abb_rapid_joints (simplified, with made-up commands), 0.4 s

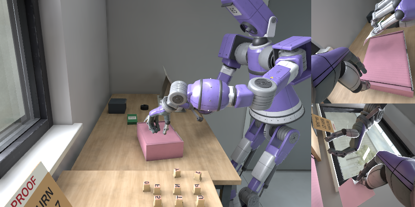R joints 34 12 -43 107 -65 -42 32, 563 -30 197, 88 -32 -34, 46 56 69, 0, tips 15 49 122, 23 51 125, 4 52 124, -12 47 120. L joints 91 29 -69 61 95 -62 -37, 612 99 147, -7 -4 -100, -49 87 0, 22, tips 15 -29 125, 21 -66 125, 4 -65 125, -12 -66 121. Torso joints 470. Base. Camera 945 968 569, -32 -90 -31, -95 33 2
T_ROB_R: MoveAbsJ [33.9,11.6,-42.6,106.6,-64.9,-41.8,32.5], v10, fine, tool0;
T_ROB_R: g_MoveTo 0.0;
T_ROB_R: Set_thumb [15.1,48.7,122.3];
T_ROB_R: Set_index [23.5,51.1,124.7];
T_ROB_R: Set_middle [4.4,51.7,123.6];
T_ROB_R: Set_ring [-12.2,46.9,119.8];
T_ROB_L: MoveAbsJ [90.9,29.2,-69.4,61.2,95.0,-61.8,-36.9], v10, fine, tool0;
T_ROB_L: g_MoveTo 21.7;
T_ROB_L: Set_thumb [15.4,-28.8,124.6];
T_ROB_L: Set_index [20.9,-65.8,125.4];
T_ROB_L: Set_middle [4.0,-65.1,125.4];
T_ROB_L: Set_ring [-12.4,-66.2,121.2];
Set_torso [469.8];
Set_base [0.0,0.0,0.0];

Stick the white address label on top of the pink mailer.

T_ROB_R: MoveAbsJ [33.1,20.6,-41.1,106.7,-62.8,-27.0,42.5], v100, fine, tool0;
T_ROB_R: Set_thumb [26.0,66.6,113.3];
T_ROB_R: Set_index [19.2,34.3,115.9];
T_ROB_R: Set_middle [5.3,42.1,118.2];
T_ROB_R: Set_ring [-12.1,46.7,119.7];
T_ROB_L: MoveAbsJ [92.3,25.3,-73.0,61.3,91.9,-57.6,-33.6], v100, fine, tool0;
T_ROB_L: g_MoveTo 21.5;
T_ROB_L: Set_thumb [15.3,-28.8,124.7];
T_ROB_L: Set_index [20.9,-65.4,124.6];
T_ROB_L: Set_middle [4.0,-65.2,125.3];
T_ROB_L: Set_ring [-12.5,-66.7,121.3];
Set_base [0.1,0.0,0.0];
